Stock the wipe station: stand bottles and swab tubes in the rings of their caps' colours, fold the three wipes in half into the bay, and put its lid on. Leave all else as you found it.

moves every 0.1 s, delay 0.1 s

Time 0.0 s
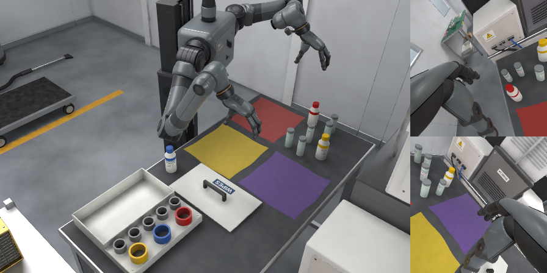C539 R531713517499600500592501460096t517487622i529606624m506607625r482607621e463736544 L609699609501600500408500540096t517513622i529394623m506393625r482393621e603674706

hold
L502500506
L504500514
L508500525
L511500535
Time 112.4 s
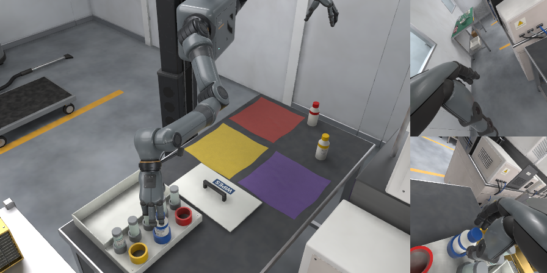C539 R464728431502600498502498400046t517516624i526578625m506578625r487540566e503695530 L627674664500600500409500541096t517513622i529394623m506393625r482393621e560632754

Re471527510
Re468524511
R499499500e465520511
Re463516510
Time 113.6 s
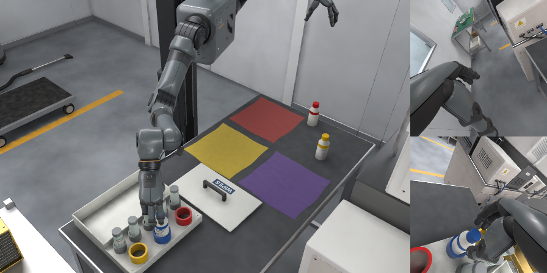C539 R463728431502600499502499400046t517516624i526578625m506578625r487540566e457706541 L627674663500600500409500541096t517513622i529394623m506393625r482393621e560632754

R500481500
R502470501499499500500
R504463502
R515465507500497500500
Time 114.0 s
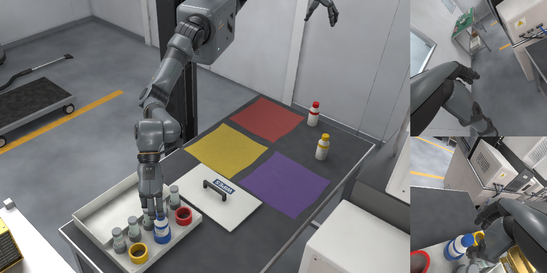C539 R464717431502600498502498400048t517515624i526579625m506579625r487540566e450700540 L627674663500600500409500541096t517513622i529394623m506393625r482393621e560632754

R527472512500495500500
R538484516500493500500
R544494518501492500500
R546499519501492501500
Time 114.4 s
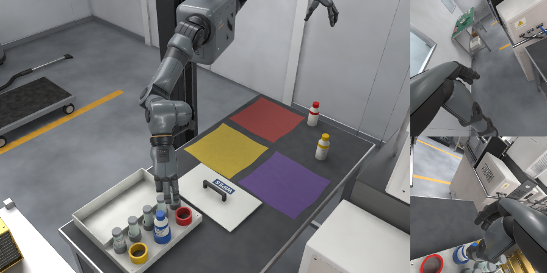C539 R477709437502600498510498401048t517515624i526579625m506579625r487540566e451700540 L627674664500600500409500541096t517513622i529394623m506393625r482393621e560632754

R545499519500492501500
R545499519500492500500
R545500520501492500500
R544500520501492500500
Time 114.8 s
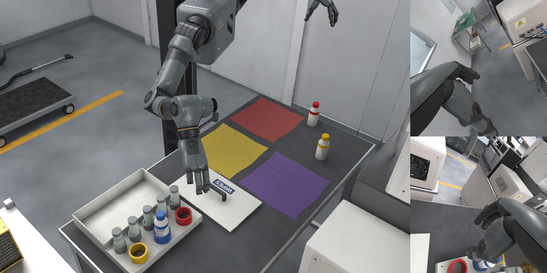C539 R499709446501600499523499403048t517515624i526579625m506579625r487540566e455704540 L627674664500600500409500541096t517513622i529394623m506393625r482393621e560632754

R544500521500492500500e507503499
R544500522500493500500e507502499
R543500524501493500500
R542500525501492500500
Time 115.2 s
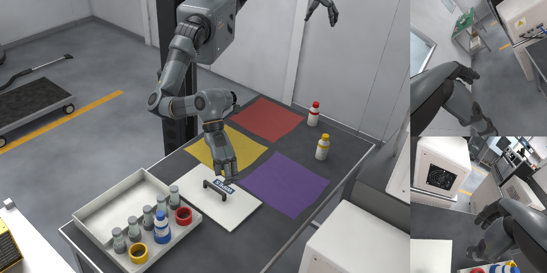C539 R518709456500600499534499406048t517515624i526579625m506579625r487540566e459705540 L627674663500600500409500541096t517513622i529394623m506393625r482393621e560632754

R542501525500492500500
R542501526500493500500
R541501527500493500500e506498495
R540501528500492500500e506496494
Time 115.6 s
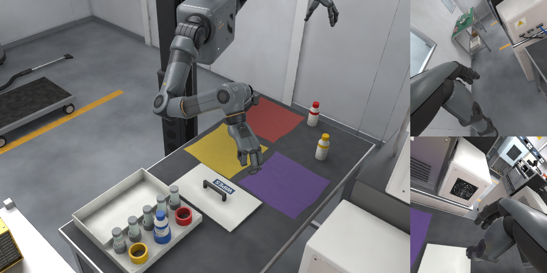C539 R534710466500600499543499410048t517515624i526579625m506579625r487540566e463706539 L627674663500600500409500541096t517513622i529394623m506393625r482393621e560632754

R539501529501492500500
R539501530501492499500
R539502530500492500500
R538503531500493500500
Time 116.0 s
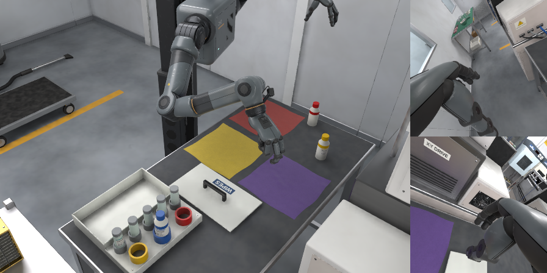C539 R553711481499600499555500416048t517515624i526579625m506579625r487540566e469706537 L627674663500600500409500541096t517513622i529394623m506393625r482393621e560632754

R538502531500493500500
R537502532501493500500
R537503533501493500500
R536503533500493500500
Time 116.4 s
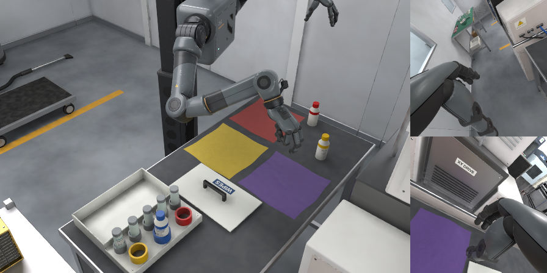C539 R567712493499600500562501421048t517515624i526579625m506579625r487540566e475707536 L627674664500600500409500541096t517513622i529394623m506393625r482393621e560632754

R536503533500492500500
R536503533501492499500
R536503533500493499500
R536503533500493500500
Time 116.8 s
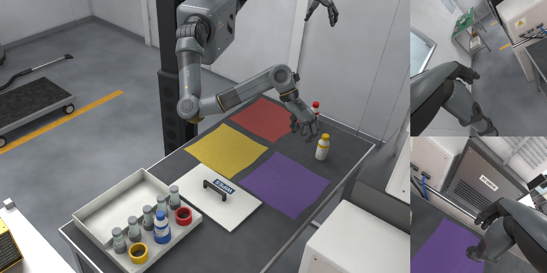C539 R584713509499600500571500430048t517515624i526579625m506579625r487540566e488708536 L627674663500600500409500541096t517513622i529394623m506393625r482393621e560632754

R537503534500493500500
R537503534501493500500
R536503533501493500500
R534506532500493500500
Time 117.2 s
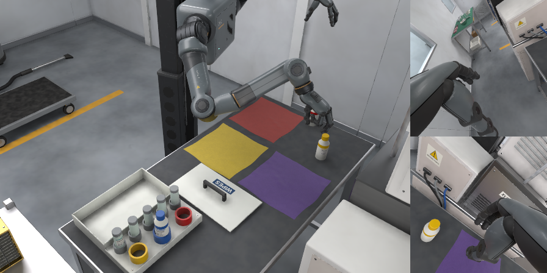C539 R598715522498600500577501436048t517515624i526579625m506579625r487540566e498707537 L627674664500600500409500541096t517513622i529394623m506393625r482393621e560632754

R531511529500492500500
R524519522e512502506
R517526515500498499500
R509526508
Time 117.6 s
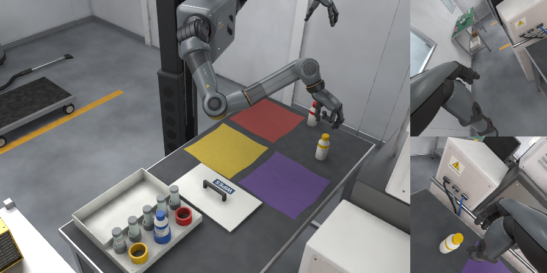C539 R611723533498600500582501443048t517515624i526579625m506579625r487540566e508708541 L627674664500600500409500541096t517513622i529394623m506393625r482393621e560632754

R503520503
R500511500
hold
hold
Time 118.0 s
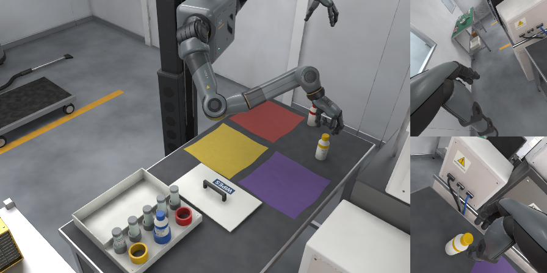C539 R611728534499600500582501443048t517515624i526579625m506579625r487540566e507710542 L627674664500600500409500541096t517513622i529394623m506393625r482393621e560632754

hold
R501502500
R501505500
R501509501501499501500
R501510501
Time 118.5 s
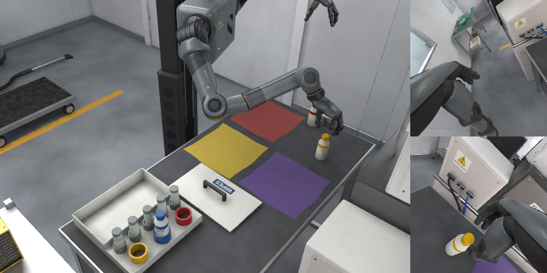C539 R612730534498600500583502444048t517515624i526579625m506579625r487540566e507710543 L627674664500600500409500541096t517513622i529394623m506393625r482393621e560632754

R501511500
R500511500
R500511500
R500510500
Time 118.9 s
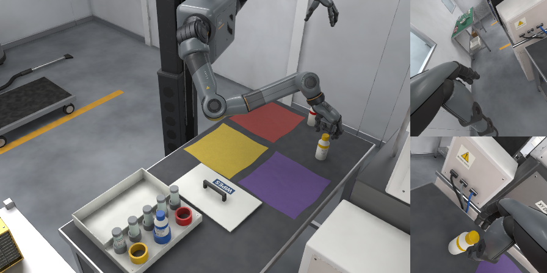C539 R612735534498600501583502444048t517515624i526579625m506579625r487540566e506711544 L627674664500600500409500541096t517513622i529394623m506393625r482393621e560632754

R500508500
R500506500
R500503500
hold
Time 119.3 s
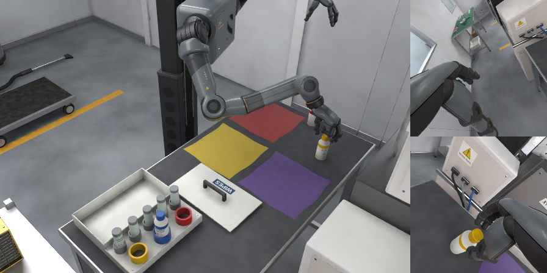C539 R612738535498600501583502444048t517515624i526579625m506579625r487540566e506712544 L627674664500600500409500541096t517513622i529394623m506393625r482393621e560632754

Rt500503500i500497500m500497500
Rt500509500i499491500m500491500
Rt500512500i499488500m500487500
Rt500511500i499487500m500487500
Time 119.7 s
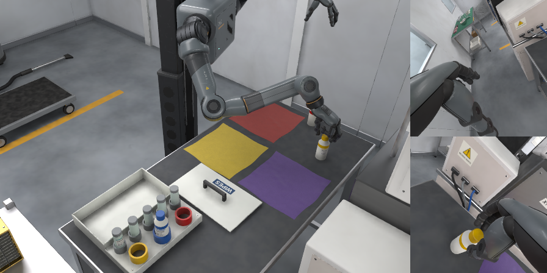C539 R612738535498600501583502444032t517523624i526571625m506571625r487540566e506712544 L627674664500600500409500541096t517513622i529394623m506393625r482393621e560632754

Rt500510500i499494500m500494500
Rt500503500i499494500m500495500
Rt500501499i500497499m500497499
Rt501507497i500494498m500494497r500500498
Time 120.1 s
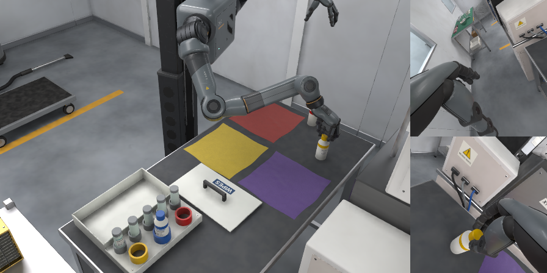C539 R612738535498600501583502444021t517527624i525564625m506564625r487540566e506712544 L627674664500600500409500541096t517513622i529394623m506393625r482393621e560632754

Rt502514495i499493497m500493496r500500497
Rt502515496m500494497r500500497
R500500500t501515496i499492498m500493498r500500497
Rr500500497
